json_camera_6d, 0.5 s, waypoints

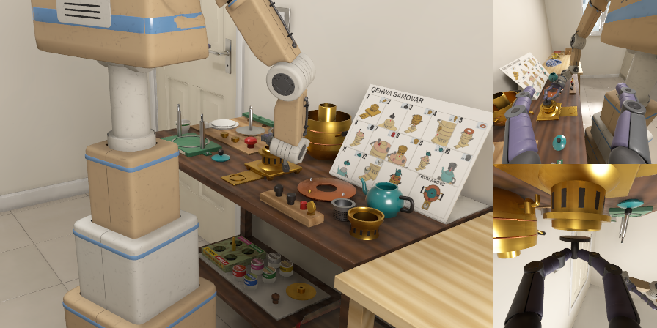R 86 -85 1678, -17 -18 97, -99 5 -16, 7, tips 0 -12 146, 0 11 146. L -186 -360 1702, 55 43 -72, -83 17 -53, 126, tips 0 75 146, 0 -74 147. Base. Camera 1392, 1 -94 -34
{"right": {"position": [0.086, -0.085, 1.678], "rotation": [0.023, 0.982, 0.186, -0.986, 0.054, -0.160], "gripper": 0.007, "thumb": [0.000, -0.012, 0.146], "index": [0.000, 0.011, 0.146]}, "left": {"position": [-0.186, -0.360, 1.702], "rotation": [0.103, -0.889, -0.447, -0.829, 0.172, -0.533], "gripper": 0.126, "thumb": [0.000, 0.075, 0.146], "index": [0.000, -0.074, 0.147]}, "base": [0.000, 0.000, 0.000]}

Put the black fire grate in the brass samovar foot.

{"right": {"position": [0.086, -0.076, 1.680], "rotation": [0.026, 0.990, 0.137, -0.986, 0.048, -0.162], "gripper": 0.000, "thumb": [0.000, -0.003, 0.142], "index": [0.000, -0.003, 0.140]}, "left": {"position": [-0.186, -0.360, 1.702], "rotation": [0.102, -0.888, -0.448, -0.829, 0.173, -0.532], "gripper": 0.126, "thumb": [0.000, 0.075, 0.146], "index": [0.000, -0.074, 0.147]}, "base": [0.000, 0.000, 0.000]}
